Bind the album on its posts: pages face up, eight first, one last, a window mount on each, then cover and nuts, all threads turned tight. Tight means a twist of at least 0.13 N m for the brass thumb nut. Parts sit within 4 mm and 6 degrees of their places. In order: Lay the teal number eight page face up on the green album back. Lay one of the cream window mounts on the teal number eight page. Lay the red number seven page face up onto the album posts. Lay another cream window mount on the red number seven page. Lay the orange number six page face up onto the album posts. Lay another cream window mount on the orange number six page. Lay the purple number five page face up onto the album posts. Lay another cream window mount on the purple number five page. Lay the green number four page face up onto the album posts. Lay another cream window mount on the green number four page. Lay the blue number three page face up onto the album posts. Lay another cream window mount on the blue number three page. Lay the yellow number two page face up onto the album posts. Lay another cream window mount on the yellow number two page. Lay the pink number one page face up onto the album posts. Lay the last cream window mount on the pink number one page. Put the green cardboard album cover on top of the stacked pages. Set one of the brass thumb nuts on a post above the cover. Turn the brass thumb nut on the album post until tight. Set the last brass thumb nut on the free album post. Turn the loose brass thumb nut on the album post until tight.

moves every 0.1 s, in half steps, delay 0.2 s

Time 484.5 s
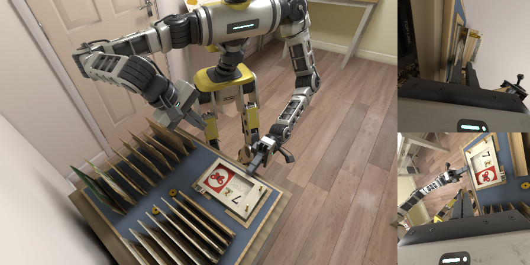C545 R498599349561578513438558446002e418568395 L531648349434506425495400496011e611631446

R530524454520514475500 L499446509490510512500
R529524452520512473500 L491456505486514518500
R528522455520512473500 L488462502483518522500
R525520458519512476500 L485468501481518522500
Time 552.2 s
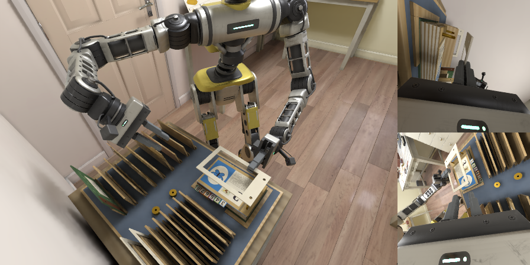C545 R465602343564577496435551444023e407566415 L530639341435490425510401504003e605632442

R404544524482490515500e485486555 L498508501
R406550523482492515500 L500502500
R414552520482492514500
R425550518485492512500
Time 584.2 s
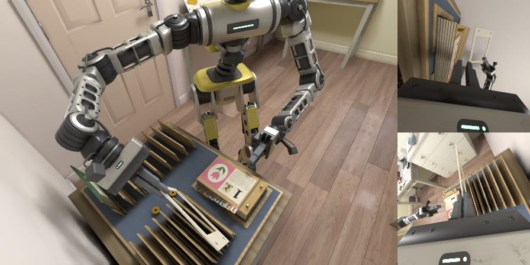C545 R478605311571566475435549442002e419573394 L533636350434505425500400494032e616629446

R572496558534504483500 L513472491488496530500
R569494557532504483500e497496503 L517478487485494534500
R568494555532506483500 L518480486485494534500
R568494555532506483500 L518480486485494534500
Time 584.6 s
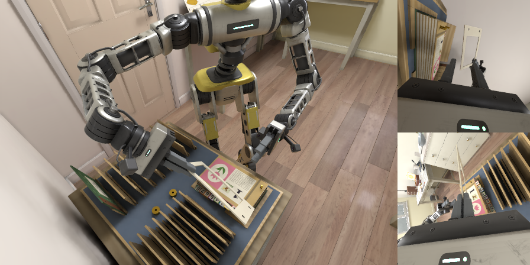C545 R493604324579561489441569459002e419573395 L536629348438485423520402503037e610634451

R562496551528504485500 L518480486485494534500e460512501
R553496542523502487500 L517484487487494533500
R537496531518502491500 L515486490490496525500
R522498519511502496500 L510492494494498517500
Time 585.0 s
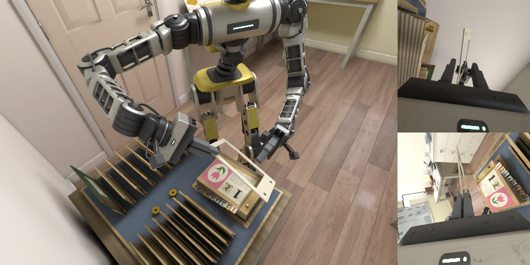C545 R506603334585553498448582477002e419574395 L540625346448462424543411515037e601637451

R510498509 L506496498495498508500
L500500500499498503500
hold
hold
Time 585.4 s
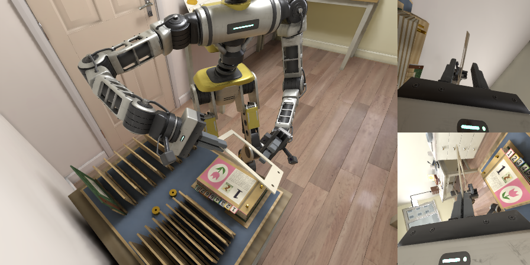C545 R510602337586552500449584482002e419574395 L541624345452455425550416518037e598637451

L498496494
L493490488
L487484477
L483480472500502500500
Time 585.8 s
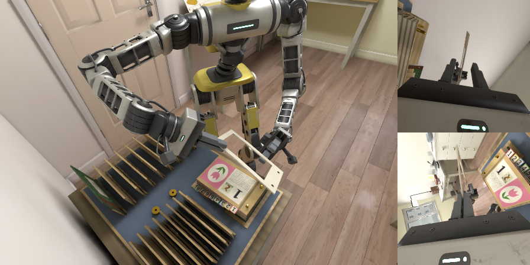C545 R509602337586552500449584482002e419574395 L541623344452455424550416518037e597637450

L484484476
L492490484
L497496493
L499498498
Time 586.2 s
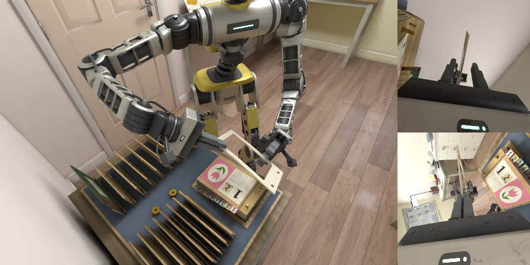C545 R509602337586552500449584482002e419574395 L538620339451455425550416518037e595636445

hold
L500498500498500501464
hold
L500500500
hold
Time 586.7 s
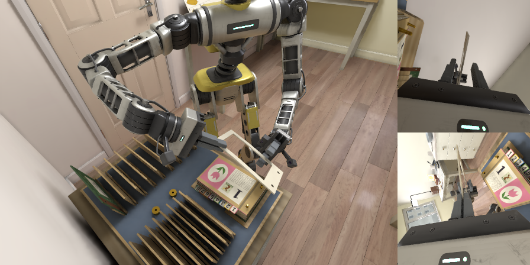C545 R509602337586552500449584482002e419574395 L537620339452455425551416518019e595636444

R500500500502500499518
hold
hold
hold
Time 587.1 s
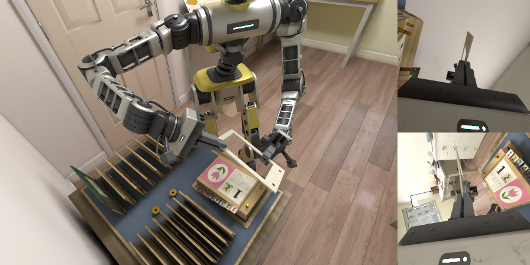C545 R509602337586551500449584482020e419574395 L537620339452455425551416518003e595636444

R496498500
R485492499
R466484500498500501500 L498502501501500497500
R444476500494498502500 L496508501502500495500
R425478499489498504500 L493518503504502488500
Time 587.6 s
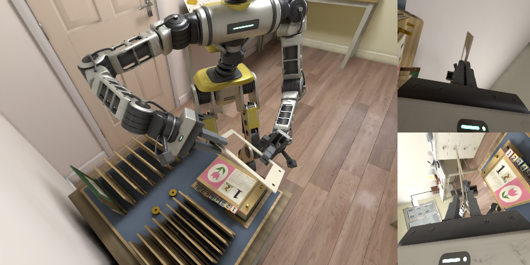C545 R506601337586552500449584482020e418573396 L537620339451455425550415518003e595636444

R409488498484496508500 L488530502505502481500
R400500498479494512500 L484538504507502474500
R396506497473494515500 L481548505509504469500
R396508497472492515500 L481552505510506466500
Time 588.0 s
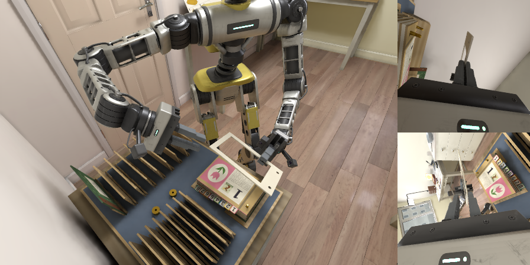C545 R490598337583555497446580473020e412570405 L535624339446463424541410515003e598635445

R394508498472492515500 L481552505510506466500
R394508498472494515500 L482548505509504467500
R394508498472494515500 L485544506508502471500
R396510497472492515500 L489534504506502476500
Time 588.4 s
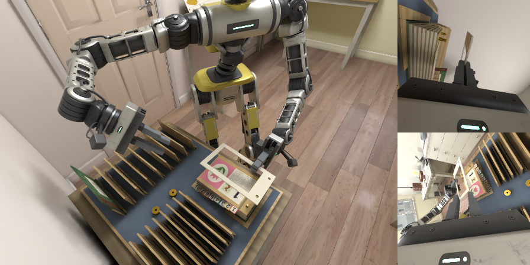C545 R467599336577563488440565454020e408567414 L531635340437483424518402507003e603633443

R397512495473492515500 L493524503505502485500
R398520496477494513500 L496512501503502492500
R401530499479496512500 L498504501
R404538501481496512500
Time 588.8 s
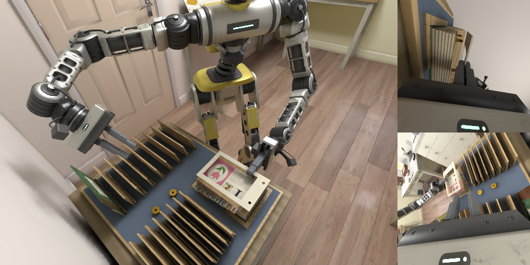C545 R444602335571567478436548439020e406565420 L529642341434496425503400503003e606632441

R406544500482496509500
R406546500484496508500
R406546500484496508500
R414546499486496508500
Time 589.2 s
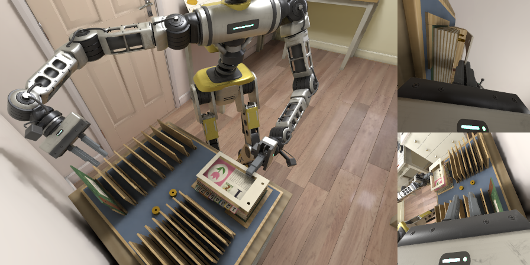C545 R423610335567568471435534432020e406565420 L529642341434497425502400502003e606631441

R428544498488498509500
R449538496490498508500
R474526495
R492516495496500501500
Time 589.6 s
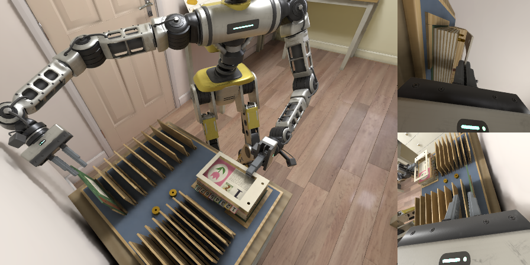C545 R406620335564569466435523427020e407569414 L529642341434497425502400502003e606631441

hold
hold
hold
R503504497 L500502500502500499500
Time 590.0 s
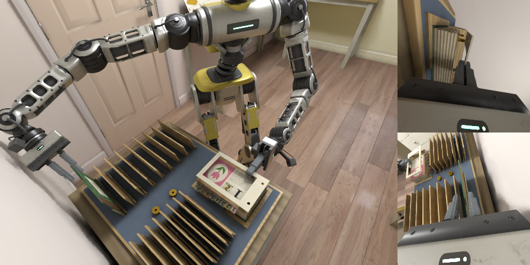C545 R404623334563569464435521427020e408570413 L529642341434497425502400502003e606632441

R509510495 L500504500504500499500
R518520491 L500508500508500499500
R525526486 L500510500510500498500
R526528484 L500508500510500498500
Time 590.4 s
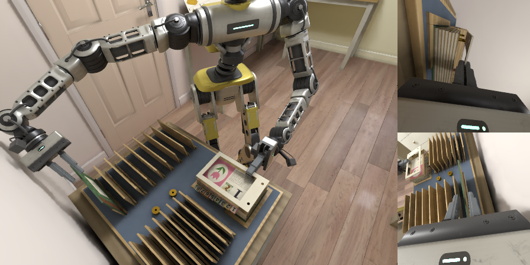C545 R405624334563569464435521427020e408570413 L529643341434499425502400500003e607631440

R525526486 L500504500508500499500
R516518492 L500502500
R509510495
hold
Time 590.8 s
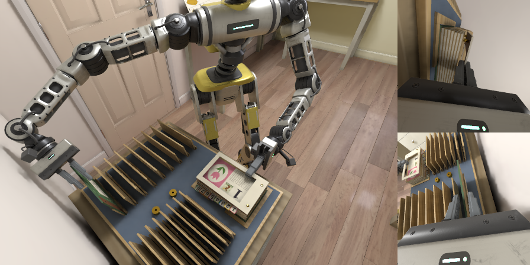C545 R410630331563569464435521427020e409572411 L529644341434504425501400493003e608630439

R502502499
R500500500502500499479
R500500500
hold
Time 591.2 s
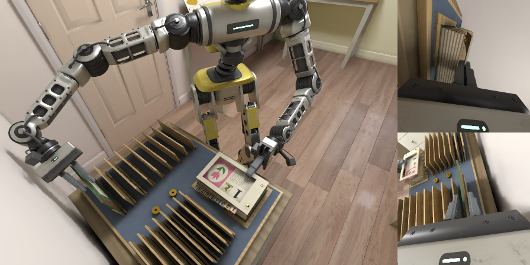C545 R411631330563569464435521427019e409572411 L529644341434504425501400493003e608630439

hold
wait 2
R500496500 L500500500500500500510
R499492498 L500500500500500500508
R499486498 L500500500501500497500
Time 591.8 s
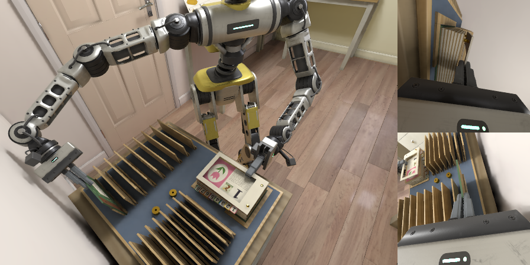C545 R411631330563569465435522427003e409572411 L529644341434504425501400494008e608630439

R499478496 L500498500500502496500
R505466492497500503500
R514456486495500504500 L500500500499500498500
R526444477493500505500
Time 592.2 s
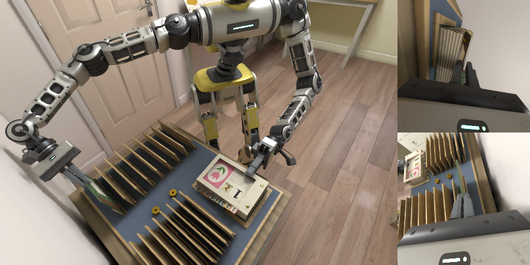C545 R411627329563569465435521427003e409571411 L529644341433506426499400494011e609629438

R535436469492500507500
R548432469490500508500 L503500507
R556434472491500505500 L505498518
R566448481498500501500 L508494531
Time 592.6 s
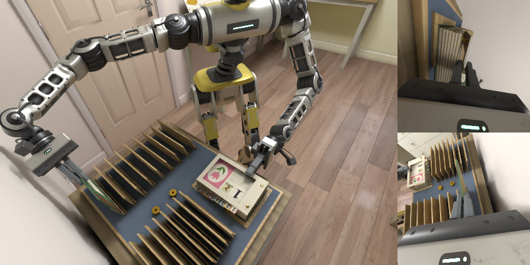C545 R417615324559570461434514426003e408568414 L529644341434506425498400494011e609629439

R577466494508500493500 L509486539
R589484509516500485500 L511468539
R595496519522500479500 L510448531498502501526
R597504525525500475500 L497446527493506505500
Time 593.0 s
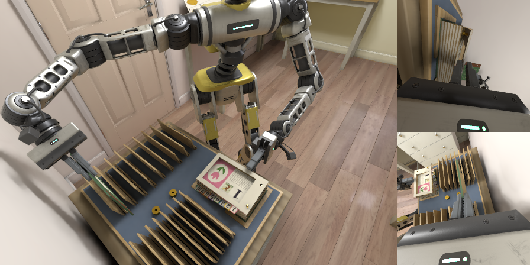C545 R432605321560570462435516426003e408567414 L530642348434506425498400494011e614630445

R598506527527498475500 L481456529487510509500
R598506527527498477500 L469468536479514512500
R597504525527500477500 L461476538475516514500
R599502524527500477500 L458480540474518516500
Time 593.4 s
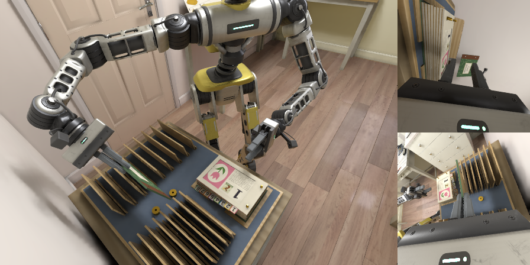C545 R456606327574563477441544432003e408569412 L528631356429495430504400503037e616630448

R597502525527500475500 L456480541474518516500
R598502527527500475500 L456482541475518514500
R597502525526500477500 L456482543475518514500
R597502525526500477500e515514473 L458482542476518516500
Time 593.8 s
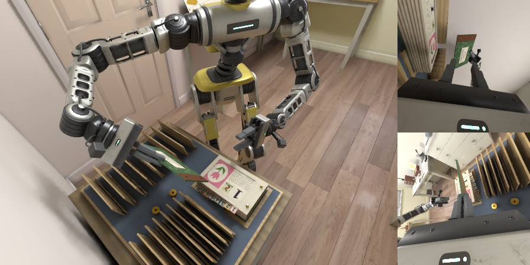C545 R475606332583554487449564442003e410571408 L520627363423477441515403519037e609634450

R595502524526500477500e517514472 L461484538476516516500
R585500521524500478500e516514475 L471488530481512512500
R571500518521500481500 L482492520490508506500
R550500513514500486500 L491496510494504502500
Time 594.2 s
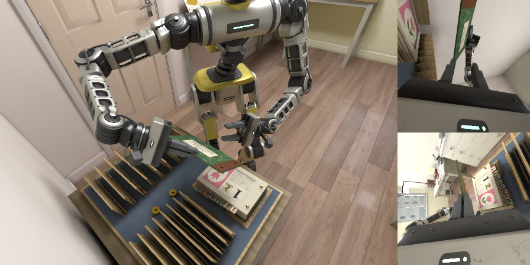C545 R496607337591541497462582457003e414575402 L511623372420459457528410533037e602636449

R531500507508500493500
R512500504 L500500500
R503500501
hold
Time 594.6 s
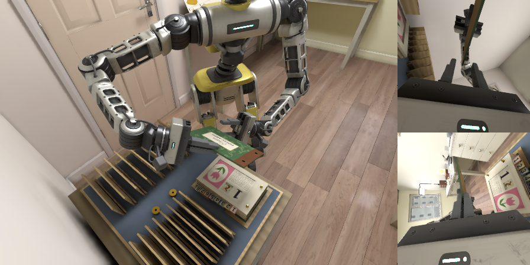C545 R506607340594533500469588465003e416577400 L509622374420456460531412536037e601636449

hold
L494496496
L484490493
L472484489
L466480485
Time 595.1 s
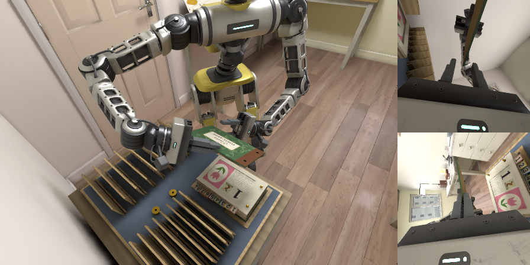C545 R506607340594533500469588465003e416577400 L508622373420456460531412536037e600636448

L473482485
L482486492
L490494497
hold
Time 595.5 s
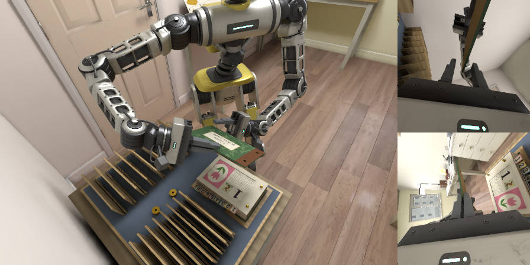C545 R506607340594533500469588465003e416577400 L502618370420456460531412536037e596635444

hold
L502500499500500500464
hold
hold
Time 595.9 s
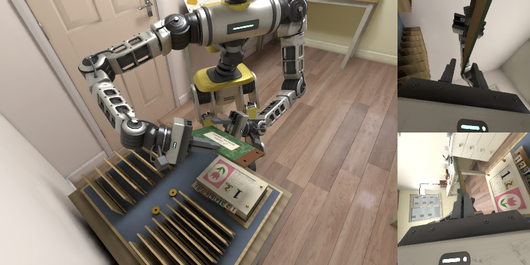C545 R506607340594533500469588465003e416577400 L501617370419456460531412535034e596635444

hold
R500500500500500500535
hold
hold
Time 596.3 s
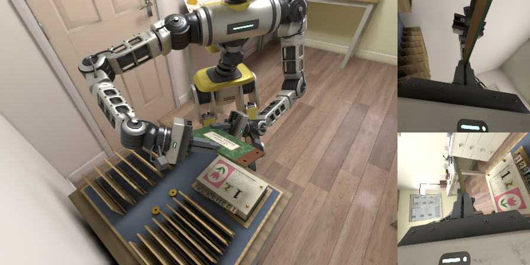C545 R506607340594533500469588465015e416577400 L502617370419456460531412535003e596635444

hold
hold
R492496501
R481494501
R465492498501500502500 L499504498501500497500
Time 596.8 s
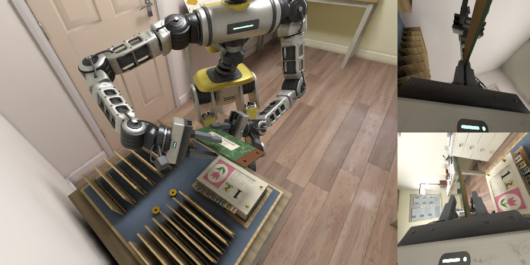C545 R505607340594533500469588465038e415577400 L502618370420456460531412535003e596635444

R454490496500500506500 L502512495505500496500
R448494492501500513500 L505524490512500491500
R449504490501500519500 L507536484516500485500
R456514485499500526500 L510544481519500482500
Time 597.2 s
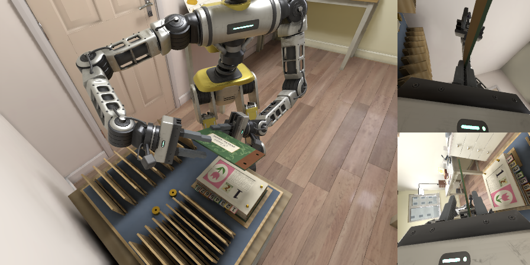C545 R496605339592538500464587465038e413574403 L502620369418461458528409531003e597635443

R461522483500500532500 L511552479524502478500
R462526480501500536500 L511556479526502477500
R462526480499500537500 L513556478524500478500
R462524480499500537500 L512550480521498481500
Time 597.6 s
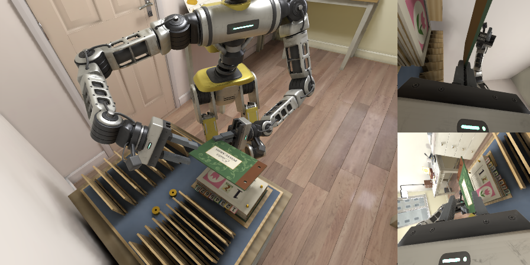C545 R487609335582558500446576465038e414573402 L504631365413481454514402515003e604631439

R461524483501500536500 L511540485517500483500
R461524481501500536500 L508528488512500487500
R461524481498498535500 L505518492508500493500
R461524481498498535500 L501508497
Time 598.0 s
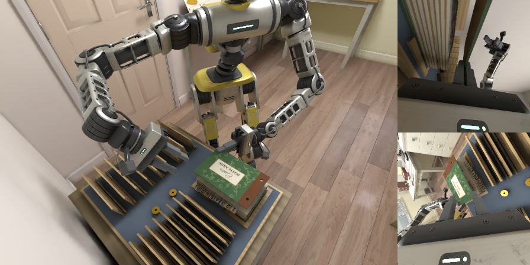C545 R478614331563578500427559465038e416572398 L507640361412498452501400502003e609626433

R461522481501500536500
R461522481501500536500
R461522481499500537500
R461520481498500535500
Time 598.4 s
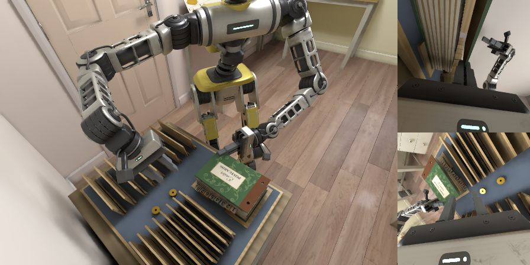C545 R470619327540591501415538464038e420571393 L507641361412500452500400500003e609626433

R459520482500500534500
R459522484500500534500e516488481
R464526484500498532500e517490483
R471534486499496526500e515506488
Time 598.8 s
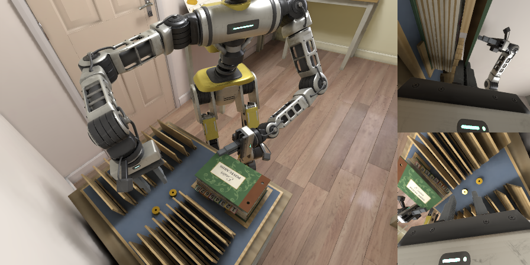C545 R460625323512599500407512464038e424570389 L507641361412500452500400500003e609626433

R477548492499494520500e513516489
R486562497500490511500e506516498
R494570500500488504500
R496568501498488501500
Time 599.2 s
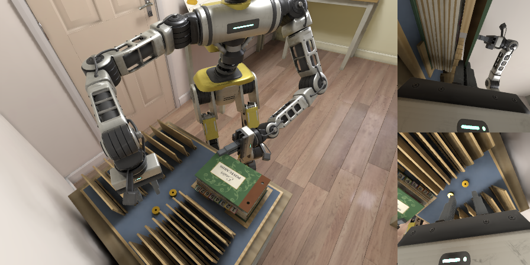C545 R456634321501600500409501460038e426572386 L507641361412500452500400500003e609626433

R498558501500490500500
R498540501500494500500
R500524500500496500500
R501510502
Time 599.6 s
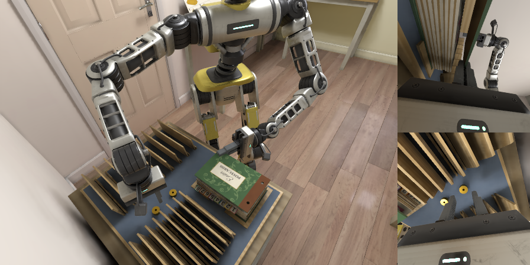C545 R455646321500600500412500453038e428576386 L507641361412500452500400500003e609626433

R501504502
hold
hold
R500502500500504500500 L500502500
R500506500500510500500 L500504500503500501500
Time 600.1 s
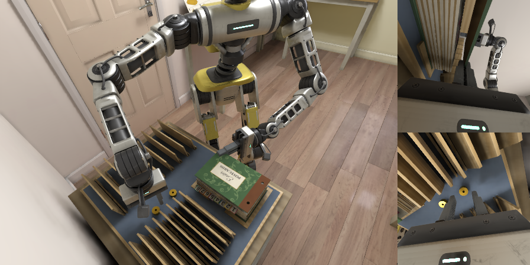C545 R455648321500600500412500452038e428577386 L507641361412500452500400500003e609626433

R500514500500518500500 L501506502503500503500
R500520500500524500500 L501508502505500507500
R500522500500526500500 L502506499505500507500
R500526500500524500500 L502504499504500505500
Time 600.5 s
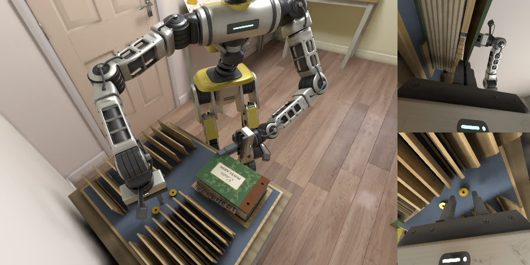C545 R455650321500600500408500461038e428578386 L507642361412499452502400498003e608627433

R500526500500516500500
R500524500498510501500
R500518500 L500500500500500500500
R500512500
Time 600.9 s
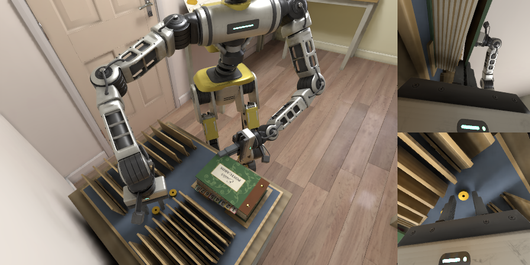C545 R455655321500600500403500475038e429580385 L507643361412498452505400495003e608627434

R500506500
R500502500
hold
R500500500500500500462
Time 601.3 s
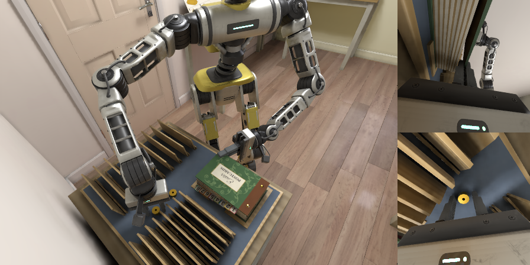C545 R455658321500600500403500477038e429580385 L507643361412498452505400495003e608627434

hold
hold
hold
hold
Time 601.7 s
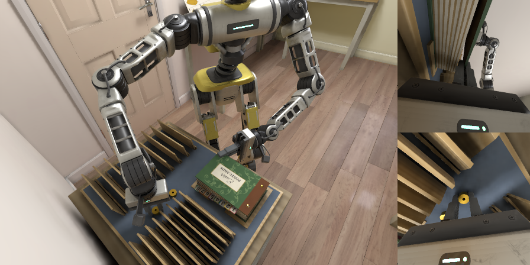C545 R455658321500600500403500477023e429581385 L507643361412498452505400495003e608627434

hold
L500500500500500500510
L500500500500500500507
hold
L500500500
R500494500 L497500503
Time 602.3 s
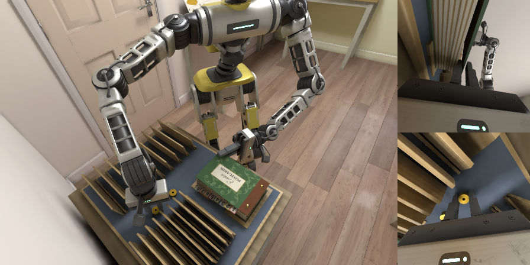C545 R455658321500600500403500477023e429581385 L507643361412498452505400495010e608627434

R500484500 L490500508
R499466498499490498500 L482498515
R499446498500478500500 L473498525
R503428501502456499500 L477498535
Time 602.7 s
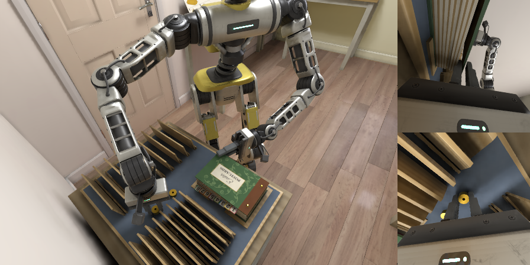C545 R455654321500600499404500474023e428579386 L505643363412498452505400495010e607628435

R506416500502432499500 L491494544
R519420499500412500500 L518490551
R538438498500396500500 L542486554
R562460495500388500500e525484475 L562480551
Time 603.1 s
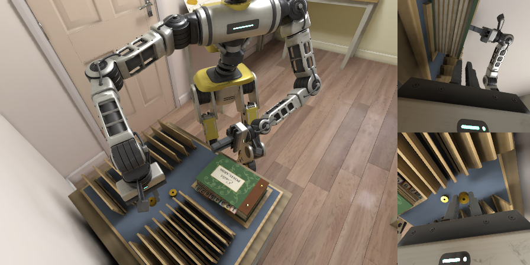C545 R457638321500600500426500433023e427574386 L504642372412498452505400495010e609630441

R585480493500388500500 L575478540
R600494492500388500500 L582476530
R604502492500388500500 L585474527
R606502491500388500500 L587474526
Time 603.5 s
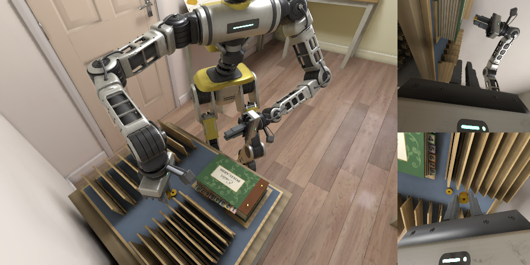C545 R474632320500600500501500400023e434572380 L519637381412498452505400495010e624626450

R606500491500388500500 L587474525e570452537
R606502491500388500500 L573478521
R606502491500388500500 L553484514
R604502492500386500500 L529490508
